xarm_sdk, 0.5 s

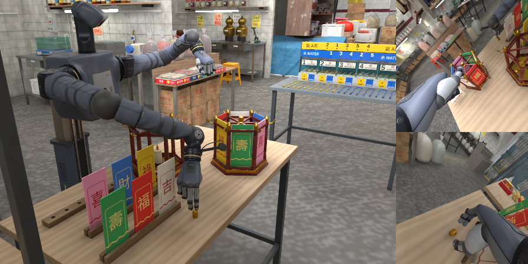R 648 -263 57, 0 0 -100, 25 -97 0, 40, tips 14 19 124, 24 74 125, 7 74 126, -10 40 66, -21 39 60. L 447 339 352, 0 0 -100, -87 50 0, 0, tips 55 -100 78, 23 -50 64, 5 -50 67, -12 -47 62, -29 -47 62. Base. Camera 1018 -1141 652, -35 87 -34, 93 37 -1
right.set_servo_cartesian([648.1, -263.3, 57.3, 180.0, -0.1, 14.6])
right.set_gripper_position(354)
right.move_thumb(14.5, 19.1, 124.4)
right.move_index(23.7, 73.9, 125.2)
right.move_middle(6.7, 74.3, 125.6)
right.move_ring(-9.7, 40.0, 65.7)
right.move_little(-21.1, 39.3, 59.5)
left.set_servo_cartesian([447.0, 338.6, 351.9, -180.0, 0.1, -120.1])
left.set_gripper_position(0)
left.move_thumb(54.6, -100.0, 78.0)
left.move_index(22.5, -49.8, 63.7)
left.move_middle(4.7, -50.2, 67.2)
left.move_ring(-12.2, -47.1, 62.1)
left.move_little(-29.2, -46.5, 62.4)
base.move(0.0, 0.0, 0.0)

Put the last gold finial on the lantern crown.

right.set_servo_cartesian([650.4, -264.9, 21.8, 180.0, -0.1, 14.6])
right.set_gripper_position(249)
right.move_thumb(15.1, 25.0, 124.4)
right.move_index(23.7, 69.3, 125.3)
right.move_middle(6.6, 69.1, 125.6)
right.move_ring(-9.7, 40.2, 65.4)
right.move_little(-21.1, 38.2, 59.5)
left.set_servo_cartesian([447.1, 338.6, 351.9, -180.0, 0.1, -120.1])
left.move_thumb(55.0, -100.2, 77.8)
left.move_index(22.5, -49.8, 62.5)
left.move_middle(4.7, -50.2, 65.3)
left.move_ring(-12.2, -47.1, 60.9)
left.move_little(-29.2, -46.6, 63.0)
base.move(-0.1, 0.0, 0.0)
